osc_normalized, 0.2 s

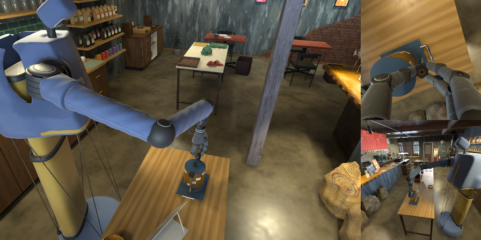R 814 -108 191, 1 -1 -100, 73 68 1, 20, tips 0 -21 175, 15 22 177, -15 20 177. Base. Camera 585 -1206 1146, 8 84 -53, 100 -8 3

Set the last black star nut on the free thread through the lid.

[-0.002, 0.005, 0.000, 0.013, 0.001, -0.586, 0.94, 0.000, 0.000, 0.000, 0.000, 0.000, 0.000, 0.000, 0.000, 0.000, 0.000, 0.000, 0.000]
